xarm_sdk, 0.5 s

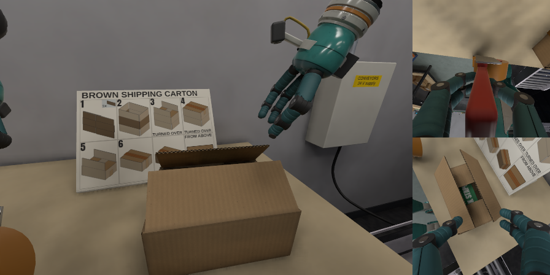R 484 -119 230, 16 42 -89, 97 -21 7, 66, tips 0 -42 145, 12 40 146, -12 41 147. L 351 299 197, -55 -18 -81, 33 -94 -1, 16, tips 0 17 145, 12 -15 146, -12 -16 146. Base. Head 0 20. Camera 202 0 300, 94 0 -34, 0 -100 0
right.set_servo_cartesian([483.9, -119.2, 229.9, 175.2, -26.3, 79.7])
right.set_gripper_position(444)
right.move_thumb(0.0, -42.1, 145.1)
right.move_index(11.5, 40.4, 146.4)
right.move_middle(-11.5, 41.3, 146.6)
left.set_servo_cartesian([350.7, 298.8, 197.5, -179.1, 35.5, 20.1])
left.set_gripper_position(106)
left.move_thumb(0.0, 17.2, 145.2)
left.move_index(11.5, -15.3, 145.9)
left.move_middle(-11.5, -15.9, 146.4)
base.move(0.0, 0.0, 0.0)
head.move(-0.1, 20.1)

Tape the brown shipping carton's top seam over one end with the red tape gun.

right.set_servo_cartesian([483.6, -119.7, 225.6, 175.2, -26.2, 79.7])
right.set_gripper_position(445)
right.move_thumb(0.0, -42.1, 145.0)
right.move_index(11.5, 41.0, 146.2)
right.move_middle(-11.5, 41.7, 146.6)
left.set_servo_cartesian([325.7, 285.9, 290.8, -181.5, 13.8, 19.5])
left.set_gripper_position(3)
left.move_thumb(0.0, -7.3, 132.6)
left.move_index(11.5, 4.5, 137.9)
left.move_middle(-11.5, 1.5, 138.7)
